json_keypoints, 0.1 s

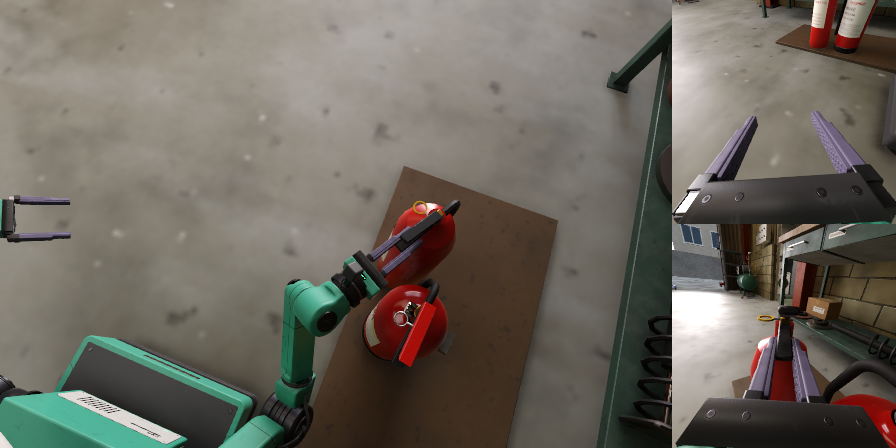R 626 -393 440, 87 -50 -7, -50 -87 1, 20. L 432 394 243, 49 -72 -50, -81 -59 5, 80. Camera 354 -330 1204, 31 10 -95, 37 -93 2
{"right": {"points": [522.1, -333.2, 448.1, 635.9, -375.4, 439.5, 616.0, -410.1, 439.7]}, "left": {"points": [373.2, 479.7, 302.9, 391.4, 364.3, 245.8, 472.2, 423.1, 240.5]}}

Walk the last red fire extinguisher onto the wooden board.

{"right": {"points": [514.5, -334.9, 444.1, 637.4, -361.5, 437.2, 599.6, -427.4, 436.4]}, "left": {"points": [373.0, 479.8, 303.0, 391.3, 364.5, 245.7, 472.1, 423.2, 240.5]}}
